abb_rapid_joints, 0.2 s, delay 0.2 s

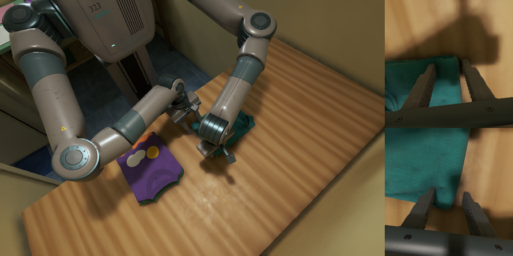R joints 73 19 -101 122 -124 82 109, 456 12 824, 18 11 -98, -2 -99 -12, 53. L joints 78 9 -97 80 -98 88 70, 599 7 824, -10 13 -99, -4 -99 -13, 50. Torso joints 729. Base. Camera 804 -192 1540, -43 23 -87, 64 76 -11
T_ROB_R: MoveAbsJ [73.5,18.7,-100.8,122.1,-123.8,81.9,109.0], vmax, fine, tool0;
T_ROB_R: g_MoveTo 52.8;
T_ROB_L: MoveAbsJ [77.8,9.4,-96.6,79.8,-97.7,88.5,69.6], vmax, fine, tool0;
T_ROB_L: g_MoveTo 50.3;
Set_torso [728.6];
Set_base [0.0,0.0,0.0];

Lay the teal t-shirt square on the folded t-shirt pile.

T_ROB_R: MoveAbsJ [72.7,18.7,-101.2,121.5,-124.7,81.4,108.7], vmax, fine, tool0;
T_ROB_L: MoveAbsJ [77.1,9.2,-96.9,79.2,-98.2,87.8,69.3], vmax, fine, tool0;
Set_base [-0.1,-0.1,0.0];
